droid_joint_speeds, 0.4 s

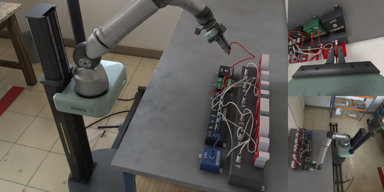R joints -16 47 43 93 -87 66 116, 586 345 983, 67 -22 -71, 31 95 0, 11. Torso joints 531. Base. Camera 589 -947 1764, -24 72 -65, 96 28 -4

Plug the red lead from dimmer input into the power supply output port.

[-0.11, 0.23, -0.17, 0.00, -0.20, -0.08, 0.25, 1.00, 0.000, 0.000, 0.000, 0.000]
